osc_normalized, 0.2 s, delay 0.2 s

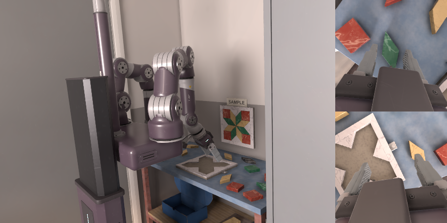R 384 -100 103, 48 -14 -86, -29 -96 0, 94. L 350 272 41, 39 23 -89, 50 -86 0, 56. Base. Camera -479 -927 527, 59 79 -16, 79 -61 -8

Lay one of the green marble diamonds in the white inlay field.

[0.002, 0.001, -0.001, 0.000, 0.000, 0.000, -1.00, 0.011, 0.004, -0.023, 0.000, 0.000, 0.000, -0.19, 0.000, 0.000, 0.000]
